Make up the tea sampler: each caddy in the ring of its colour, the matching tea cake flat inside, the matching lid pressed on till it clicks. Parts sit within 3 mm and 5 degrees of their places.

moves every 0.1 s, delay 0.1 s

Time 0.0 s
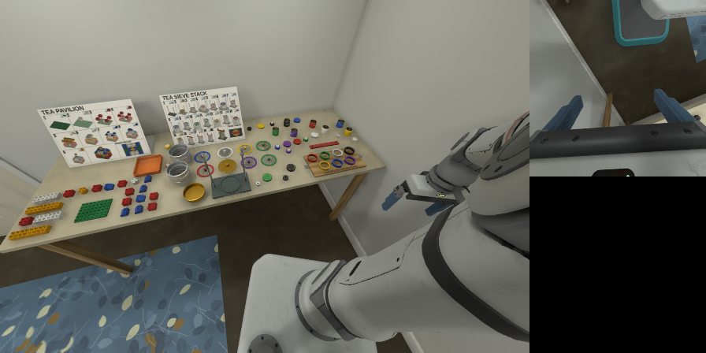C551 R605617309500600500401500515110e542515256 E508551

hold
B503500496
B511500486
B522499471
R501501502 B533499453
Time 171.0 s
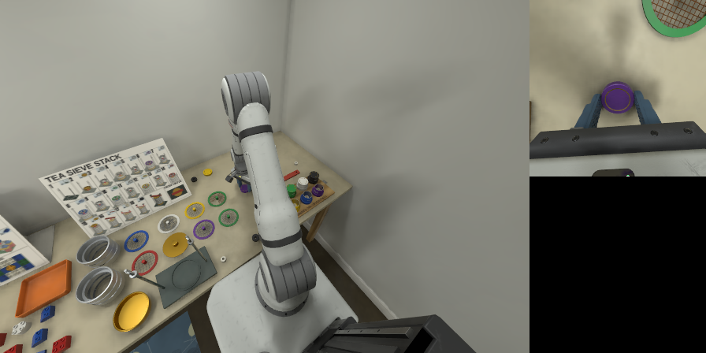C549 R475684390500600500414501551049e491546344 E467548

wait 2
R500489500
R502476500
R510463499
R521459497
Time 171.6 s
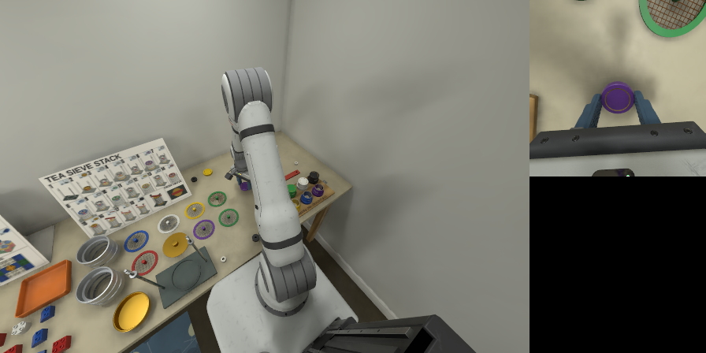C549 R476678390500600500414500551049e492543342 E467548

R536465497
R546475496500500500500
R553486496
R555491496
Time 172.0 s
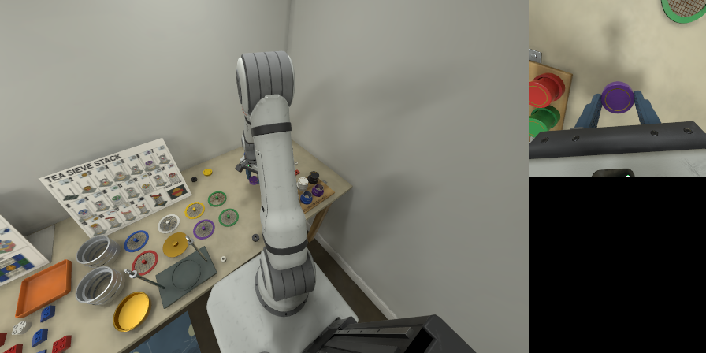C549 R491665388500600500414500551049e501534333 E467548

R557495495
R557497495
R556499495
R556499496
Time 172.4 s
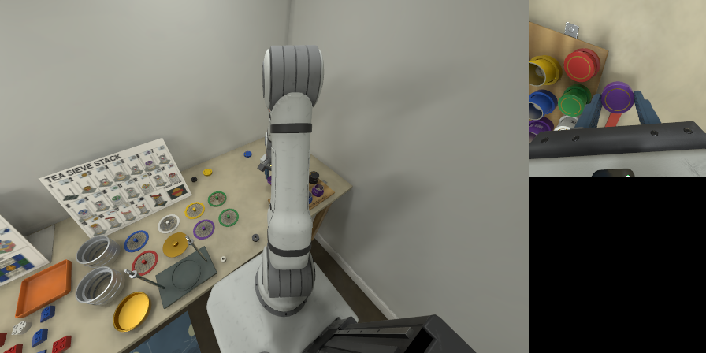C549 R513663386500600500414500551049e512531330 E467548

R557500496
R557500496
R556500496
R556500496
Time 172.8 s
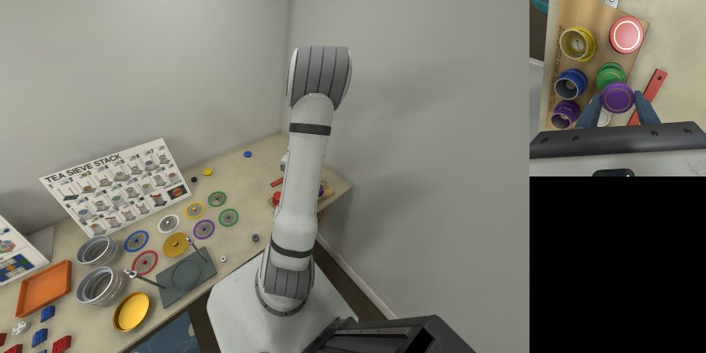C549 R536663385500600500414500551049e523531329 E467548

R557500496
R556500495500500500500
R552500496
R545500496
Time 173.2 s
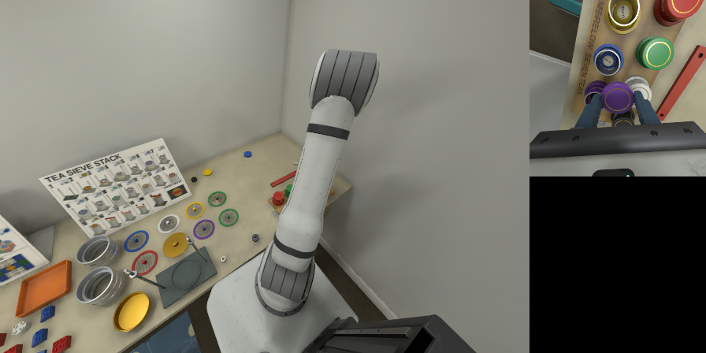C549 R558663383499600500414499551049e534533328 E467548

R528500498
R511500499
hold
hold
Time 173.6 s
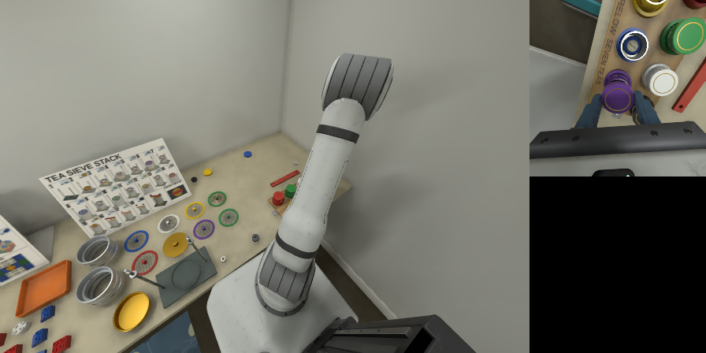C549 R568663382500600500414500551049e541534328 E467548

hold
R500512501
R500522501
R500524501
R500516500
